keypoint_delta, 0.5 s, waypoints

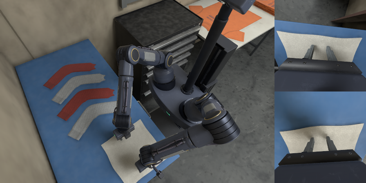R -52 952 316, 0 100 0, 82 0 57, 42. L 67 950 159, 0 100 0, -82 0 -58, 42. Base. Camera 1836, 2 83 55, 100 -2 0

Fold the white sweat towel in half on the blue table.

R501515500 L501515500499500501499500501 B500500500
